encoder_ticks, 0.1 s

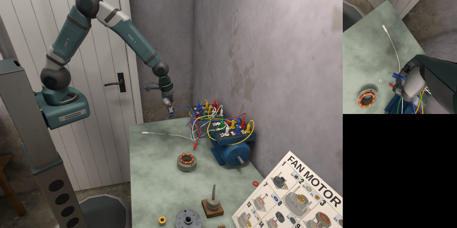R joints 38 31 111 24 -96, 434 -333 173, -16 -63 -76, 53 59 -60, 0, tips 18 36 105, 19 57 107, 6 45 63. Torso joints 754. Base. Camera -112 -967 657, 56 67 -49, 75 -66 -3
2476,2399,3313,2321,954,0,18,36,105,19,57,107,6,45,63,754,0,0,2048

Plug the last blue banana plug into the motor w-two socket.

2466,2403,3276,2320,975,0,21,53,96,22,41,97,6,45,63,754,0,0,2048
